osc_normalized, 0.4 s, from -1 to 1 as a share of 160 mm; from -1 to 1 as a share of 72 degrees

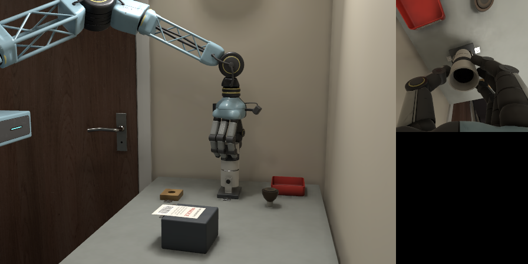R 764 420 989, 0 1 -100, -39 -92 -1, 57, tips 0 -37 176, 30 27 177, 0 44 178, -30 31 178. Camera 858 -1001 1272, -14 98 -15, 99 14 0

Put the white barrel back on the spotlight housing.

[0.000, 0.000, 0.000, 0.001, 0.000, 0.016, 0.04, 0.000, -0.069, -0.003, 0.000, 0.091, 0.004, 0.000, 0.052, 0.000, 0.000, 0.069, 0.003]
